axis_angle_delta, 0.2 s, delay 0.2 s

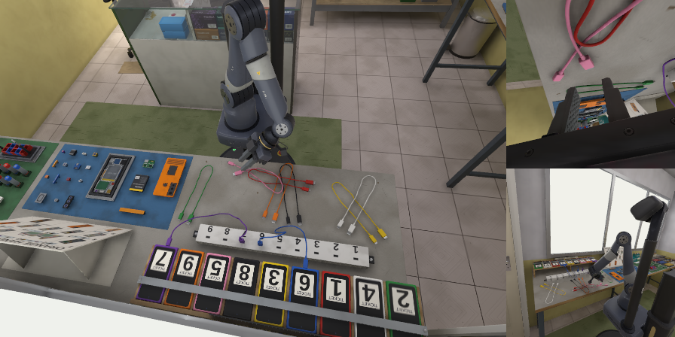R 349 64 59, 28 -65 -71, 92 40 0, 31. Base. Camera 895 249 908, -52 -14 -84, -14 99 -8

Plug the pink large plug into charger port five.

position: 0.7 -1.5 -3.0; rotation: -0.04 0.01 1.00 4.1; gripper: 2.8
base: 0.0 0.0 0.0
